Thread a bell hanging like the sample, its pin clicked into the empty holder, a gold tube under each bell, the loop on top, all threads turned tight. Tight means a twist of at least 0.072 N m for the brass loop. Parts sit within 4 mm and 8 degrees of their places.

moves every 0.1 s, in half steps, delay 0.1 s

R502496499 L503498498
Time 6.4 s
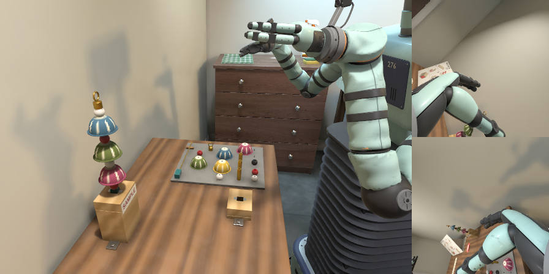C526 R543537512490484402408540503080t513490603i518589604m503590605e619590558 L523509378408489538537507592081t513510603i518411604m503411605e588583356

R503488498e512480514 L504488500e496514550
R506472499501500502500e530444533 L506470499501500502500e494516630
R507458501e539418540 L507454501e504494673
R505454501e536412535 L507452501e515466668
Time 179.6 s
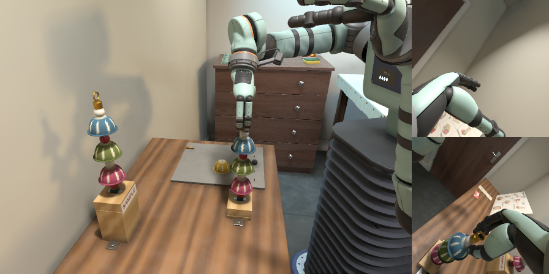C526 R520559387500600501497501400020t513523604i521556606m506555605e545534473 L524500326402500520518534592081t513510603i518411604m503410605e593579338

R502496499499420498500
R503496501498438501500t500503500i499496500m500498500
R503498501499460503500t500505500i499494500m500495500
R503496501501480502500i500493499
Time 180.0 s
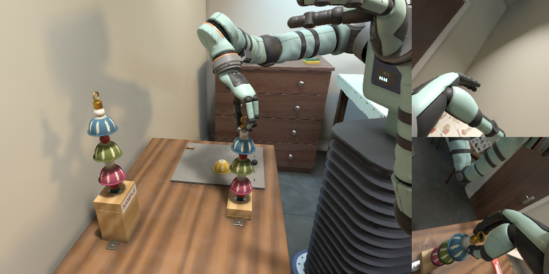C526 R519558386501600499550499413018t513524604i520555606m506555605e546532462 L524500326402499520518534592081t513510603i518411604m503410605e593579338

R502498503500498500500t500505500i500493499m500495500
R502498503500516500500t500505500i500497500m500495500
R503496505501540502500t500499500i500499500m500495500
R503496505500564500500m500497500
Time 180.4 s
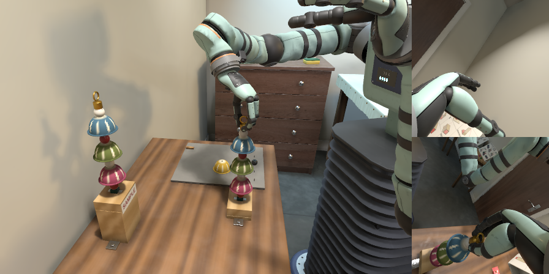C526 R519559386500600500546500411010t512527605i520550606m506549605e546533465 L524500326402499520518534592081t513510603i518411604m503410605e593579338

R505498504500586500500t501506498i499496499m500499499
R505498504500602500500t502512496i499495498m499499498
R506496503500608500500t502515496i499493498m499498498
R505496501498610501500t502513497m499496498e497468515
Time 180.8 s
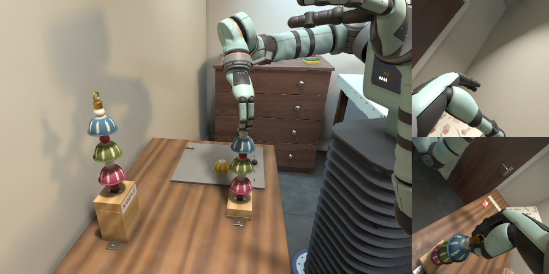C526 R520559387500600501480501402008t512528604i520549606m505549605e544530478 L524500326402499520518534592081t513510603i518411604m503410605e593579338

R504496500498608501500t502511497
R504496500500608500500
R504496500500610500500i498493497
R503496498501610502500
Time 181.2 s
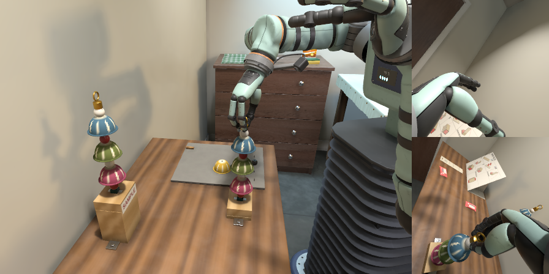C526 R520559387501600500415501448007t512529604i521549606m505548605e544520472 L525500326402499520518534592081t513510603i518411604m503410605e594579338

R502496499501602502500
R503494501501592502500
R503494501503566501500
R504494502502538499500t502508498i498495499m500497499
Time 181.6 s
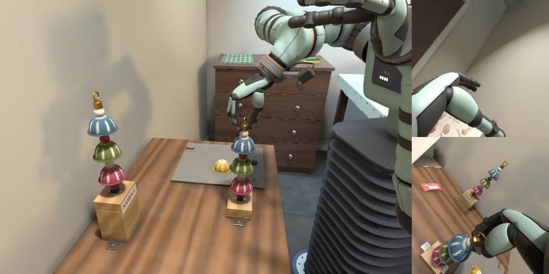C526 R520559386500600499401500517007t511529604i521549605m505548605e548510456 L524500326402499520518534592081t513510603i518411604m503410605e594579338

R504494502500522500500t501503499i499498499m500499499
Rt500499500i500501500m500501500
R502494503500490500500t500499500m500501500
R502496503500468500500t500498500i500502500m500502500
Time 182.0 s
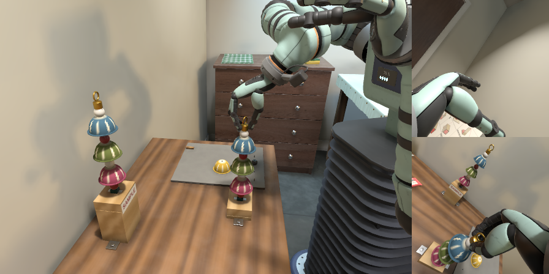C526 R521559386500600500404500529010t511528605i521551606m505549605e549509455 L524500326402499520518534592081t513510603i518411604m503410605e594579338

R502498503500438500500t500498500i500502500m500503500
R503498505500412500500t500495500i500505500m500505500
R501496506500398500500t501496500m500505500
R500496504500394500500i499503500
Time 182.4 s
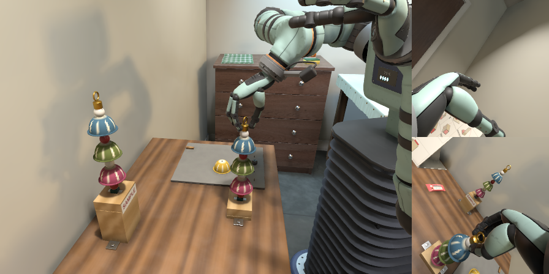C526 R521559386500600500403500478016t511525605i521554606m505553605e544518469 L525500326402499520518534592081t513510603i518411604m503410605e594579338

R500498504499392498500m501502500
R500498504499390498500
R499498503497390499500
R498498501497390499500
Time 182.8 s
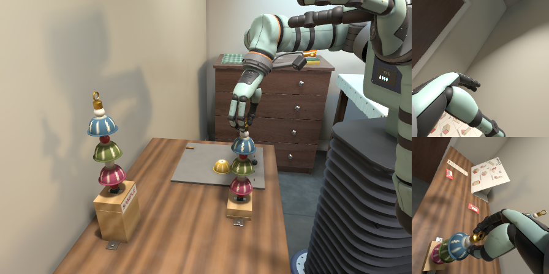C526 R520558387500600502450502414020t512523605i520556606m505556605e544529478 L525500326402500520518534592081t513510603i518411604m503410605e594579338

R498498501497390499500
R500498500497394499500
R502496499497408499500
R503496501500428500500t501503500i500496500m500498500
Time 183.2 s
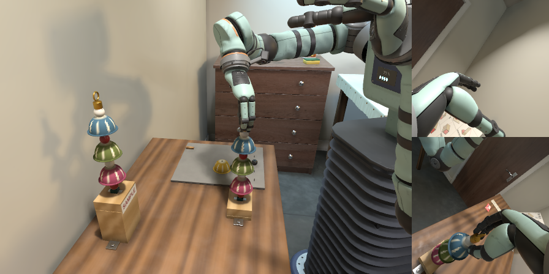C526 R520559387500600500527500404021t512523605i520556606m506556605e545532468 L524500326402500520518534592081t513510603i518411604m503410605e594579338

R503498501501454502500t501506500i500494500m500496500
R503496501500476500500i500494500
R504496502500496500500t500505500i500493499m500496500
R503496505501516502500m500496500
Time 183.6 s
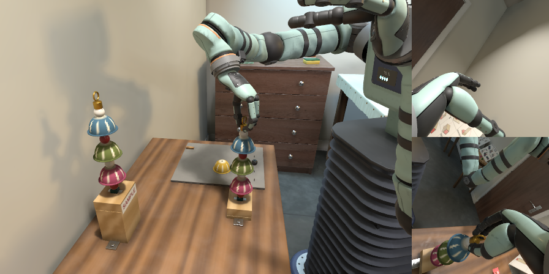C526 R520558386501600500555499416012t513527605i520551606m506552605e546530462 L525500326402499520518534592081t513510603i518411604m503410605e594579338

R503498505501542502500t500500499i500499499m500496500
R502498503500564500500m500495500
R502496503500586500500t501506498i499498499m500499499
R505496504500602500500t501511498i499495499m500499499e494498559
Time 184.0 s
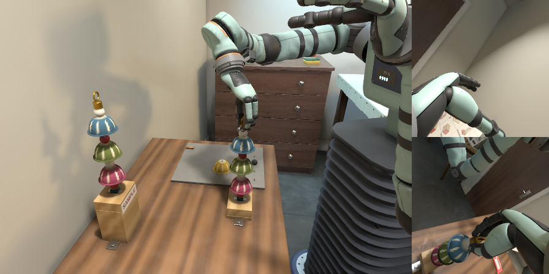C526 R520559386500600501520501402011t512526604i520550605m506549606e544532473 L524500326402499520518534592081t513510603i518411604m503410605e594579338

R506496503498608501500t502514496i499493498m499498498
R505496501498610501500t502512497m499496498
R504496500500608500500t503511497i498492498
R504496500500608500500
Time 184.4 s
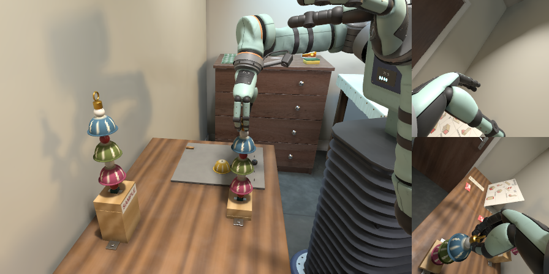C526 R520559387501600501442501418007t511530604i521550605m505549604e543525478 L525500326402499520518534592081t513510603i518411604m503410605e593579338

R503496498500610500500
R503496498501608502500
R503496498501602502500
R503496501501592502500
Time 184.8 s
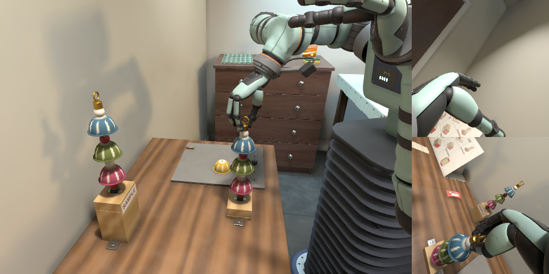C526 R520559386501600500401500485007t511529604i520550606m505548604e546512463 L525500326402499520518534592081t513510603i518411604m503410605e593579338

R503496501503566501500
R503496501502538499500
R504494502500518500500t504509497m500499499
Rt504507498i499493497
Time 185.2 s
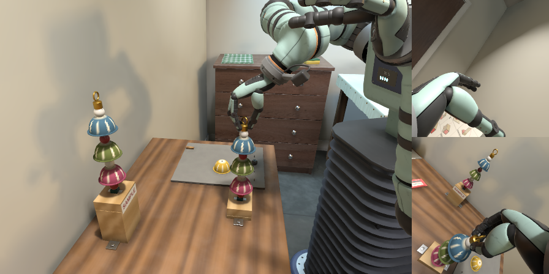C526 R520559386500600500404500528007t511529604i520550606m505548604e550507454 L525500326402499520518534592081t513510603i518411604m503410605e593579338

R502496503
Rm500499500
R504496502i498493498
hold
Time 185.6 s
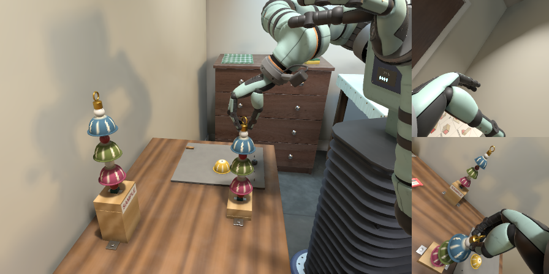C526 R520559386500600500404500529008t512529604i521550606m505549604e550507454 L525500326402499520518534592081t513510603i518411604m503410605e593579338

R504496502500502500500t502504499i499496499m500499500
R502496503500506500500t499500500i500499500m500500499
R502496503500500500500t500499500i500501500m500501500
R501496502500484500500t500498500i500502500m500502500
